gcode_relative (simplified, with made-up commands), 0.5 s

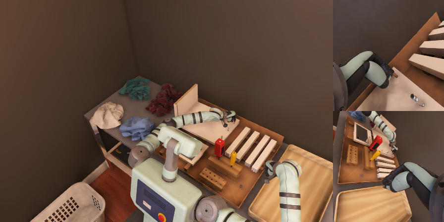R 400 -343 300, 0 0 -100, 70 71 0, 0, tips 10 35 104, 17 41 105, 4 42 105. L 789 37 96, 31 -18 -93, -91 23 -34, 0, tips 18 -37 67, 14 -41 105, 5 -37 62. Base. Camera -336 -497 1373, 50 52 -69, 65 -75 -9

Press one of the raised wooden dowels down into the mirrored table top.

T1 G91 G1 X1.1 Y-0.1 Z-0.5
T2 G91 G1 X-9.5 Y-0.1 Z31.2
T2 M100 (index) 0.4 2.7 -0.5
